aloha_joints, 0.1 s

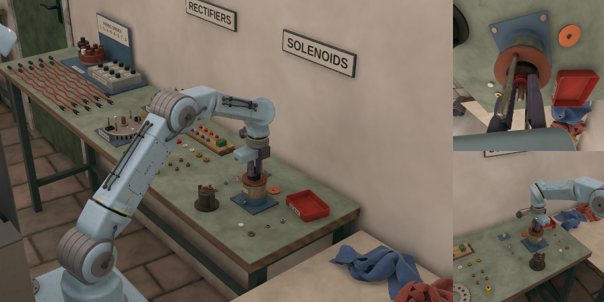R joints -10 43 -4 73 -18 76 75, 665 88 112, -1 0 -100, 100 0 -1, 17. Torso joints 488. Camera -399 -1164 1080, 53 70 -48, 79 -61 -1
[-0.179, 0.748, -0.065, 1.274, -0.321, 1.329, 1.303, 0.24, 0.488]

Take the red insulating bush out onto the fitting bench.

[-0.179, 0.744, -0.066, 1.268, -0.326, 1.341, 1.299, 0.15, 0.488]
